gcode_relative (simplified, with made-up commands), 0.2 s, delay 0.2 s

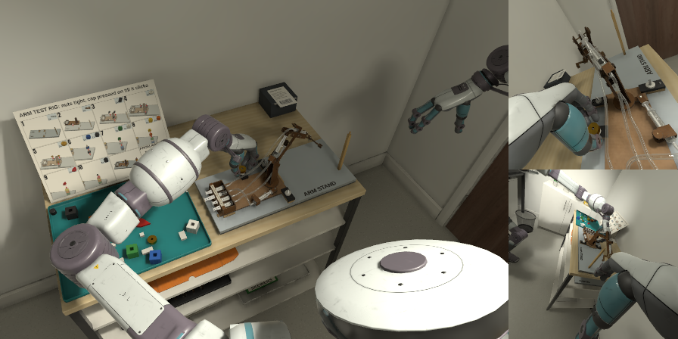R 805 -450 222, 0 1 -100, 9 100 1, 119, tips 21 -14 152, 30 130 154, 6 130 155. L 821 162 60, -1 0 -100, -70 71 1, 28, tips 22 -32 154, 34 -79 154, 9 -80 154. Base. Camera -36 240 1015, 66 -9 -75, -10 -99 4

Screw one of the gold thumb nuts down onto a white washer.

T2 G91 G1 X0.2 Y0.3 Z1.0 A-0.3 B-0.1 C15.1 S23.8
T2 M100 (thumb) -1.2 -4.9 -0.1
T2 M100 (index) 0.0 1.1 1.0
T2 M100 (middle) 0.0 1.1 1.0
